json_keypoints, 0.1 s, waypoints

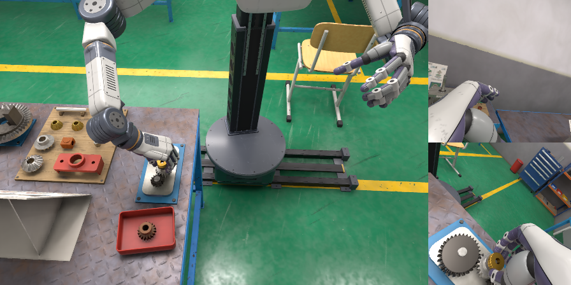R 492 -412 839, 0 -1 -100, -4 100 -1, 23, tips 14 27 124, 22 66 126, 4 65 125, -12 60 121, -28 61 109. L 602 -5 1184, 9 -89 -44, -93 8 -36, 96, tips 15 12 123, 21 -106 124, 4 -106 125, -13 -107 122, -28 -104 102. Base. Camera 1004 -337 1547, -62 10 -78, 15 99 0
{"right": {"points": [492.7, -410.6, 959.1, 493.1, -433.8, 839.4, 491.4, -390.4, 838.9], "thumb": [13.7, 27.1, 124.3], "index": [22.0, 66.2, 125.6], "middle": [3.8, 64.7, 125.4], "ring": [-12.5, 59.9, 121.4], "little": [-27.8, 61.2, 108.9]}, "left": {"points": [590.8, 102.3, 1236.7, 548.3, -0.2, 1162.9, 656.1, -9.4, 1204.6], "thumb": [15.0, 12.0, 123.1], "index": [21.1, -105.6, 124.2], "middle": [4.0, -106.2, 125.3], "ring": [-12.6, -106.9, 121.5], "little": [-28.1, -104.4, 102.2]}, "base": [0.0, 0.0, 0.000]}

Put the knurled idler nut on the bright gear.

{"right": {"points": [491.3, -411.9, 958.3, 487.2, -425.7, 838.3, 495.9, -398.2, 838.3], "thumb": [17.8, 53.7, 115.2], "index": [20.4, 48.1, 119.7], "middle": [4.1, 56.9, 122.5], "ring": [-12.5, 60.2, 121.4], "little": [-27.8, 62.1, 108.9]}, "left": {"points": [591.0, 101.9, 1237.1, 548.4, -0.5, 1163.1, 656.3, -9.7, 1204.8]}, "base": [-0.1, -0.2, 0.001]}
